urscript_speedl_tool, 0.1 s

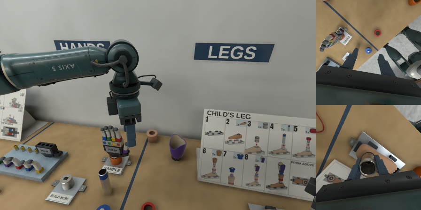R 461 491 226, 4 100 -7, -79 -1 -61, 37. L -79 263 321, -2 100 0, 33 1 -94, 57. Base. Camera 571, 0 47 88, 100 0 0

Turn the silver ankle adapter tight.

speedl(in_tool([0.000, 0.000, 0.000, 0.01, 0.01, 0.03]), a=5) # right
rq_move(137) # right
speedl(in_tool([0.000, 0.000, 0.000, 0.00, 0.00, 0.00]), a=5) # left
rq_move(124) # left
set_base([0.000, 0.000, 0.00])
